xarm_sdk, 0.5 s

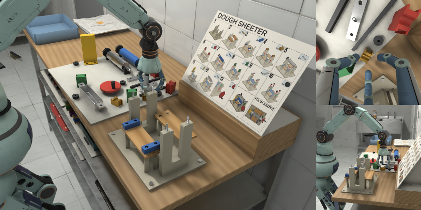R 530 -128 63, 0 0 -100, 23 -97 0, 48, tips 0 -32 147, 28 16 147, -28 16 147. Base. Camera 13 -978 660, 46 69 -56, 84 -54 2
arm.set_servo_cartesian([530.2, -127.6, 63.3, 179.8, 0.2, 13.5])
arm.set_gripper_position(290)
arm.move_thumb(0.0, -32.4, 146.7)
arm.move_index(27.9, 15.8, 146.8)
arm.move_middle(-28.0, 16.0, 146.8)
base.move(0.0, 0.0, 0.0)

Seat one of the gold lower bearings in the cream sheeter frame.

arm.set_servo_cartesian([529.1, -127.6, 40.9, 179.8, 0.1, 14.1])
arm.set_gripper_position(289)
arm.move_thumb(0.0, -32.5, 146.6)
arm.move_index(28.0, 15.8, 146.7)
arm.move_middle(-28.1, 16.0, 146.8)
